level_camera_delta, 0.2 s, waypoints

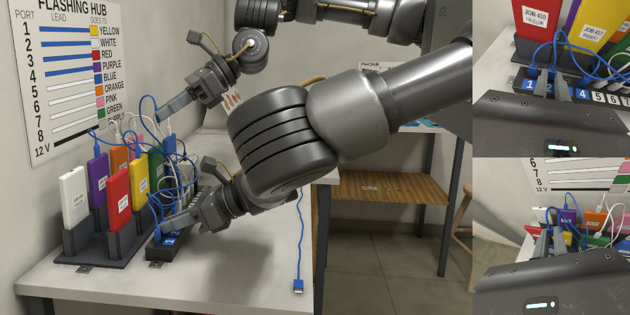R -142 140 806, -82 54 -20, -23 0 97, 11. L -131 348 745, -89 43 14, 16 0 99, 15. Base. Camera 394, 0 28 96, 100 0 0

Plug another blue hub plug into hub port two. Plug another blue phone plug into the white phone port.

R500500500500500500489 L500498500501500500510 B500500500
